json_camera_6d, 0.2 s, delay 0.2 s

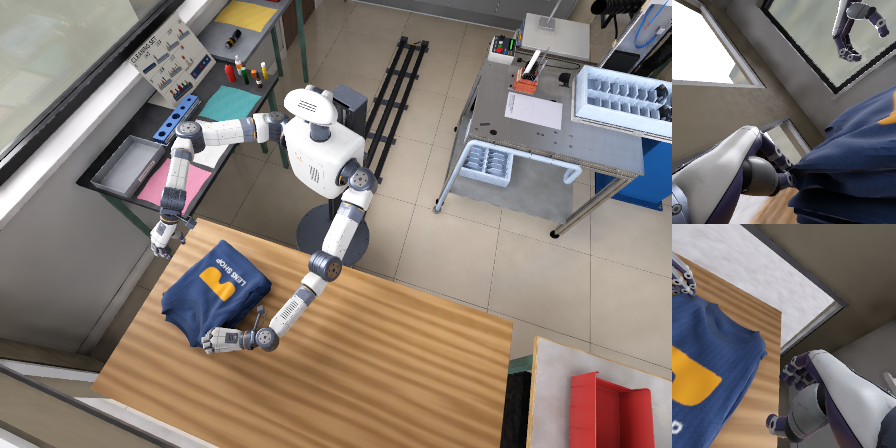R -587 89 1242, 0 47 88, -64 68 -36, 50, tips 15 14 124, 21 79 126, 4 79 126, -13 79 121, -28 82 109. L -446 399 1191, -76 31 57, 65 36 67, 0, tips 15 -36 126, 21 -51 126, 3 -50 127, -13 -47 122, -28 -49 109. Base. Camera 1333, -1 -48 -88
{"right": {"position": [-0.587, 0.089, 1.242], "rotation": [0.765, 0.568, -0.304, -0.644, 0.676, -0.359], "gripper": 0.050, "thumb": [0.015, 0.014, 0.124], "index": [0.021, 0.079, 0.126], "middle": [0.004, 0.079, 0.126], "ring": [-0.013, 0.079, 0.121], "little": [-0.028, 0.082, 0.109]}, "left": {"position": [-0.446, 0.399, 1.191], "rotation": [-0.004, -0.881, 0.473, 0.646, 0.359, 0.674], "gripper": 0.000, "thumb": [0.015, -0.036, 0.126], "index": [0.021, -0.051, 0.126], "middle": [0.003, -0.050, 0.127], "ring": [-0.013, -0.047, 0.122], "little": [-0.028, -0.049, 0.109]}, "base": [0.000, 0.000, 0.000]}

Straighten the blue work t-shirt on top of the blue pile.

{"right": {"position": [-0.587, 0.089, 1.243], "rotation": [0.765, 0.567, -0.305, -0.644, 0.676, -0.359], "gripper": 0.050, "thumb": [0.015, 0.014, 0.124], "index": [0.021, 0.079, 0.126], "middle": [0.004, 0.079, 0.126], "ring": [-0.013, 0.080, 0.121], "little": [-0.028, 0.082, 0.109]}, "left": {"position": [-0.448, 0.401, 1.190], "rotation": [-0.005, -0.880, 0.475, 0.648, 0.359, 0.672], "gripper": 0.000, "thumb": [0.017, -0.056, 0.120], "index": [0.020, -0.043, 0.123], "middle": [0.004, -0.044, 0.123], "ring": [-0.013, -0.047, 0.122], "little": [-0.027, -0.049, 0.109]}, "base": [0.000, 0.000, 0.001]}
